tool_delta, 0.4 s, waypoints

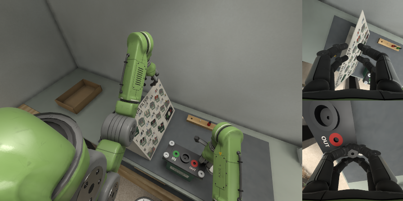R 264 677 222, 0 100 0, 62 -1 78, 0, tips 19 -6 146, 18 4 146, -18 6 146, -18 -4 145. L -15 453 549, 10 94 32, 99 -6 -13, 22, tips 19 19 147, 18 -19 146, -18 -19 147, -18 19 146. Base. Camera 1636, 0 74 67, 100 0 0

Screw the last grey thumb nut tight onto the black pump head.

R499500500501500551500t500502499i500495498m500494498r500503498 L500501499500500500499t500500500i500500500m500499500r500500500 B500500500
